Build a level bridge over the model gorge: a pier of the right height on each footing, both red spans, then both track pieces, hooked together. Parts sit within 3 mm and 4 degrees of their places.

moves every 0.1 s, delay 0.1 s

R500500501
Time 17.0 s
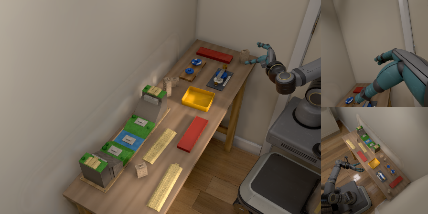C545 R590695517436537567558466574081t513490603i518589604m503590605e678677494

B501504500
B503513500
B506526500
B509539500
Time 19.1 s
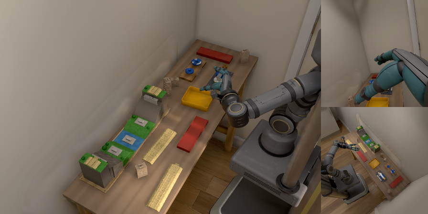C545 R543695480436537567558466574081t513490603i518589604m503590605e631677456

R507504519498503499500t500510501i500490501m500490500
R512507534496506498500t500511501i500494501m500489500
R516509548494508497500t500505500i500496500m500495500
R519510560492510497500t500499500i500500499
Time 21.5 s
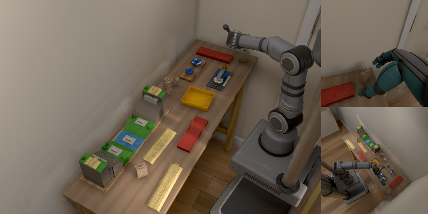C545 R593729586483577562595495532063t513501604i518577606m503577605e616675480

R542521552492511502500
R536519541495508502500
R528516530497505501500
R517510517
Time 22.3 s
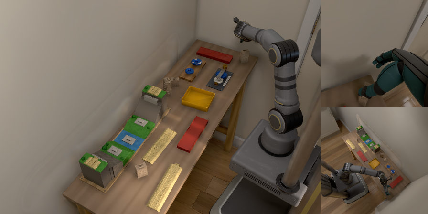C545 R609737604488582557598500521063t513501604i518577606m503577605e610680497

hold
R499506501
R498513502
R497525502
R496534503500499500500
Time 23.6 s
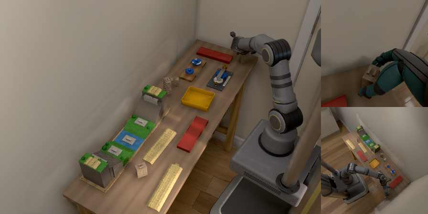C545 R608757605488581557598500521063t513501604i518577606m503577605e606684504

hold
hold
Rt500507500i500497499m500495500
hold
Rt500506500i500496500m500495500
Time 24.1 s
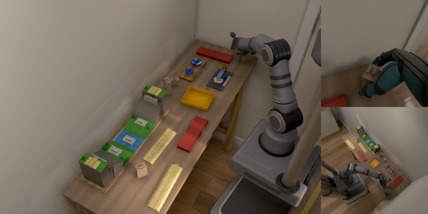C545 R608758605488581557598500521058t513504604i518575605m503574605e606684504

Rt500505500i500494500m500495500
Rt500505500i500494500m500495500
Rt500505500i500495500m500495500
Rt500504500i500495500m500495500
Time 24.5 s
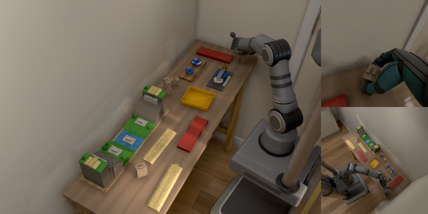C545 R608758605488581557598500521045t513511604i518569605m504568605e606684504

Rt500504500i500495500m500495500
Rt500504500i500495500m500495500
Rt500499500i500495500m500497500
Rt500502500i500499500m500499500
Rt500507499i500498499m500499499
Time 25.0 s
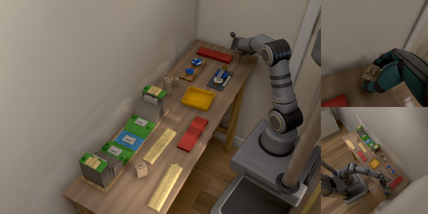C545 R608758605488581557598500521038t513513604i518563605m504563606e606684504

Rt500513498i500495499m500497499
Rt500513498i500494499
R500496500t501513498i500492499m500495499
R500488500m500494499
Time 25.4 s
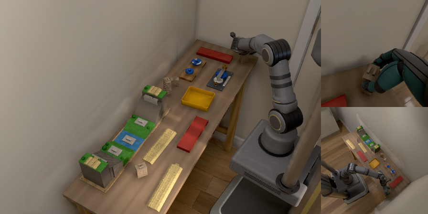C545 R608758605488581557598500521036t513515604i518563605m504564605e606684504

R500481500
R500476501
R499478501
hold
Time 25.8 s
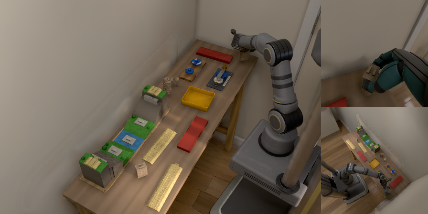C545 R608752605488581557598500521036t513515604i518563605m503563606e607683502

R499493500
R500497500
hold
hold
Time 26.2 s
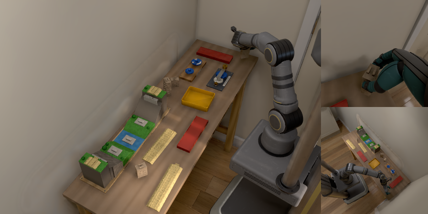C545 R608750605488581557598500521036t513515604i518563605m503563606e608682501

hold
R494494499500499500500
R485488498500498500500
R469481494500495500500
R455478489500492500500
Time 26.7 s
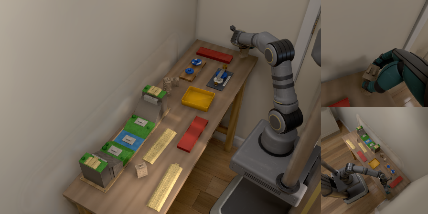C545 R605748604487581557597500522036t513515604i518563605m503563606e608682501

R443476483500488500500
R437475479500485500500
R434474475500483500500
R433474472500481500500
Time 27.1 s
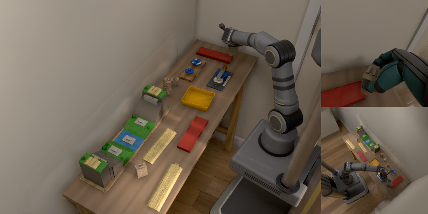C545 R588740600480581555594500534036t513515604i518563605m503563606e607681497

R434475469500480500500
R435476467500478500500
R436477465500477500500
R437477464500476500500
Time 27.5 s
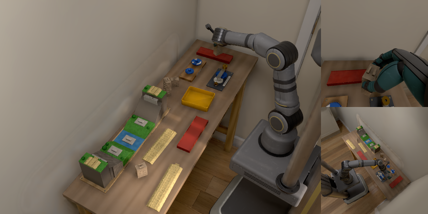C545 R567733590469581549584499554036t513515604i518563605m503563606e607679491

R438477462500476500500
R439478460500475500500
R439479458500474500500
R441480458500474500500
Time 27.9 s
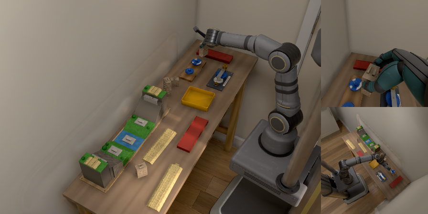C545 R548726578458582540568499573036t513515604i518563605m503563606e608677486

R442480457500473500500
R444482456499473500500
R446483455499473500500
R448485455500473500500
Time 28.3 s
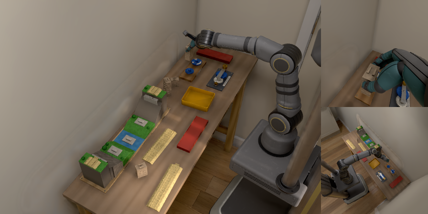C545 R529720564449582526544499590036t513515604i518563605m503563606e608676483

R450486454500473500500
R451488454500473500500
R453490454500473500500
R454492453500473500500
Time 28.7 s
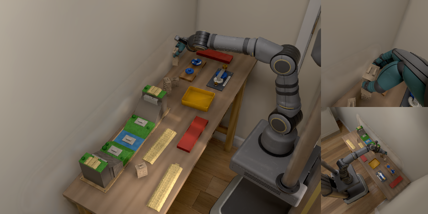C545 R513716549444582511517499598036t513515604i518563605m503563606e607676482

R456494452500472501500
R457497452500472501500
R459499452500473500500
R461502451500473500500
